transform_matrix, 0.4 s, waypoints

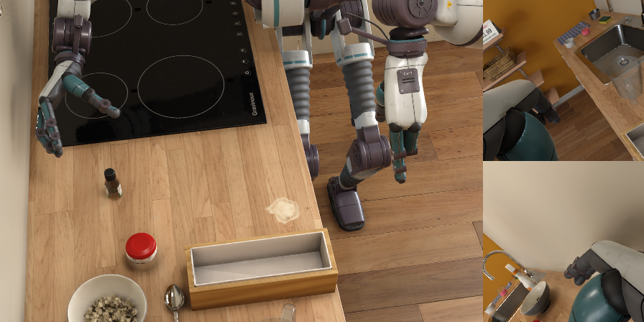R 449 -650 148, 82 52 -24, 53 -85 -1, 119, tips 21 -14 152, 30 130 154, 6 130 154. L 732 -89 329, 0 0 -100, -100 0 0, 82, tips 22 14 152, 22 -123 155, 8 -54 93. Camera 1590 -457 1418, -62 7 -78, 14 99 -2
right matrix: 0.211 0.532 0.820 0.449 0.123 -0.847 0.517 -0.650 0.970 -0.009 -0.244 0.148; gripper: 0.119; thumb: 0.021 -0.014 0.152; index: 0.030 0.130 0.154; middle: 0.006 0.130 0.154
left matrix: 0.000 -1.000 -0.001 0.732 -1.000 0.000 -0.004 -0.089 0.004 0.001 -1.000 0.329; gripper: 0.082; thumb: 0.022 0.014 0.152; index: 0.022 -0.123 0.155; middle: 0.008 -0.054 0.093

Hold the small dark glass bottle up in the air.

right matrix: 0.211 0.532 0.820 0.449 0.122 -0.847 0.517 -0.650 0.970 -0.009 -0.244 0.125; gripper: 0.097; thumb: 0.021 -0.002 0.153; index: 0.030 0.115 0.155; middle: 0.006 0.118 0.154
left matrix: -0.055 -0.997 -0.045 0.730 -0.985 0.061 -0.162 -0.112 0.164 0.035 -0.986 0.320; gripper: 0.063; thumb: 0.022 -0.001 0.153; index: 0.021 -0.111 0.155
